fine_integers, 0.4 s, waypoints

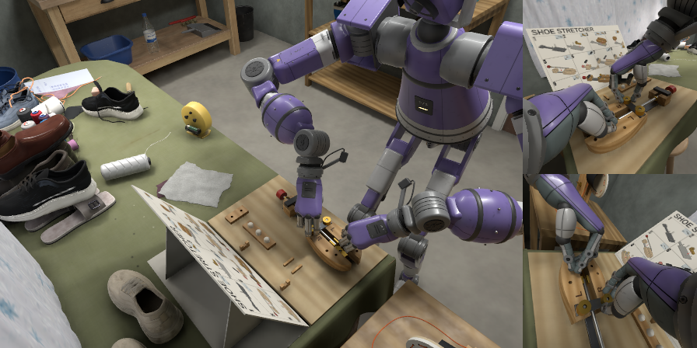R 487 -52 802, 3 2 -100, 85 53 3, 16, tips 14 29 125, 24 60 126, 6 60 126, -10 40 66. L 458 35 801, -11 -48 -87, -88 45 -14, 0, tips 15 -42 124, 22 -51 126, 4 -50 125, -11 -45 118. Base. Camera 1008 325 1595, -50 -53 -68, -67 74 -8
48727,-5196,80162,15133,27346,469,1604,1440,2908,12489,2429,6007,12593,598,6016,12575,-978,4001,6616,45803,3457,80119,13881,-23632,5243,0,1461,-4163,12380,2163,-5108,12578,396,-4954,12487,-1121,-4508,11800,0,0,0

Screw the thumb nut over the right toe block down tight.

48773,-5231,80033,23996,19940,332,0,1795,5874,11407,2203,4934,12117,554,4884,12000,-978,4003,6211,45618,3502,79440,13861,-23524,5154,0,1555,-4556,12276,2070,-4740,12449,391,-4979,12442,-1221,-5164,12169,-4,2,-1
